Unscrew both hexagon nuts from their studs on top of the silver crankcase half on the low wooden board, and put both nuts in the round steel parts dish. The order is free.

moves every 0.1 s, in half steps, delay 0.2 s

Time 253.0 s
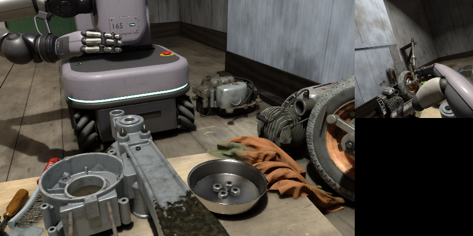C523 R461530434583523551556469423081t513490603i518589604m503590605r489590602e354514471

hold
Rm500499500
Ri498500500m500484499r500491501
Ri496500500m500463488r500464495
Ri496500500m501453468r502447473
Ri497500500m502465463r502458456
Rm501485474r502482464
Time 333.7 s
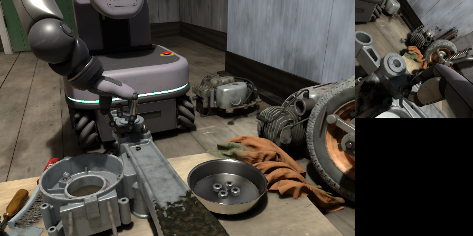C523 R473563390500600499598500521005t514527604i513552605m506537554r491535548e417468426

R497498503500652500500t500497500e466482508
R497498503500652500500t499500500m500500502r500500502
R497498503500652503500m500501503r500499504
R496500501500652503500t499501500m499501504r500499505
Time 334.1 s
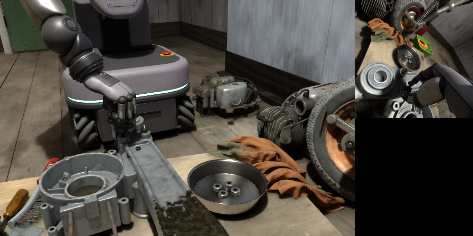C523 R473563390501600500582499443010t514523604i513554606m506537554r491534548e411464428

R499498501500650503500m499499505r500500504e562526489
R499498501499650501500r500500503
R499498501499650501500m500499503
R499498501499652501500
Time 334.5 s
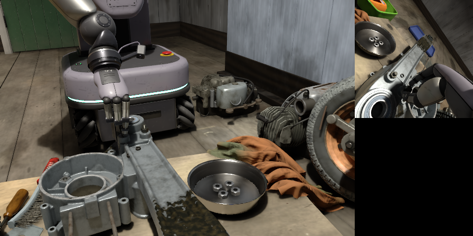C523 R473563390501600501513501401009t513524604i513555606m505537560r491534554e418467426

R500498503499652501500
R500498503499652501500m500500501
R500498503501642501500
R501498504501604501500
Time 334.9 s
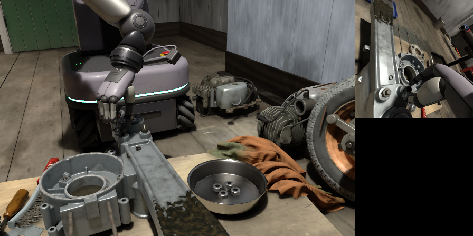C523 R472563390501600500435500424009t513524604i513555606m505537562r491533555e432474426

hold
hold
R500500500500506500500
hold
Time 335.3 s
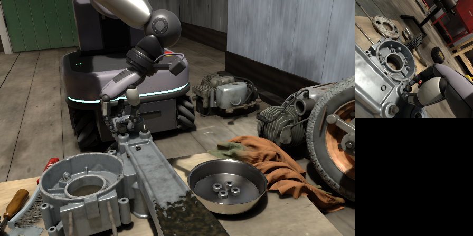C523 R473563390500600500405500470009t513524604i513555606m505536562r491533555e438480427

hold
R500498500
R500498500500504500500t499504500i500494500
R500498500500514500500
R500498500500516500500t499504500
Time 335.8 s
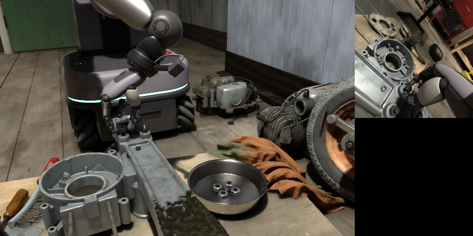C523 R473563390500600500404500471009t513524604i513555606m505536562r491533555e438481427

R500498503500510500500t500502500i500497499
R500498503499478501500t501506498i501493497m500500498r500501499
R500498503499430501500i501492497m500500497r501500497
R499498501499388501500t501507498i502491498
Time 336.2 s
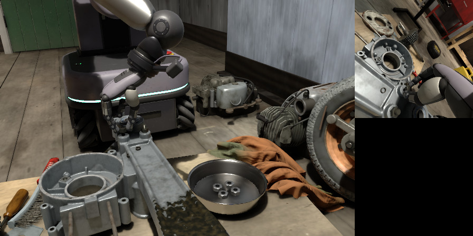C523 R473563390500600500403500477004t512527605i513551606m505536562r491534555e439481427

R499496501500362500500i501492498m500500497r500500498
R499496501500354500500t500507498r500500498
R499498501500350500500m500500497r500500498
R499498501500350500500r500500498e405460500
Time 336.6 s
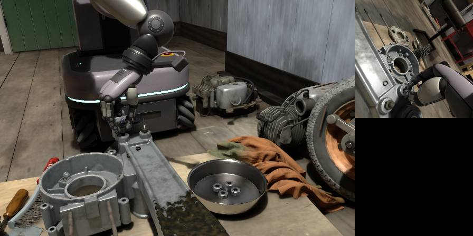C523 R472563390500600499431499428003t513527604i513549606m505537559r492534552e430472426

R499498501500350500500
R497498500500350500500m500500498r500501498
R499498499500350500500
R499498499500350500500
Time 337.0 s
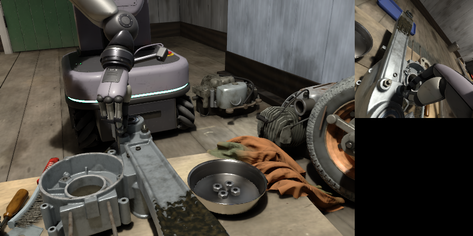C523 R472563390500600500506500400003t513527604i513549605m505537556r492534550e416466426

R499498499499350501500
R500498497499350501500
R500496497499350501500
R500496497500350500500e548530489
